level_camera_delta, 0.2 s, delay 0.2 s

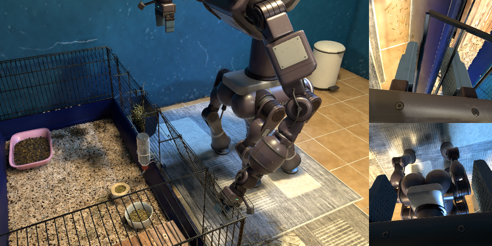R -84 435 1468, 0 100 0, -43 0 90, 94. L 157 1052 965, -58 77 -27, -69 -64 -33, 32. Camera 1316, 0 54 84, 100 -1 0

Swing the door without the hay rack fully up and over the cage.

R500500500 L578446537496501512499
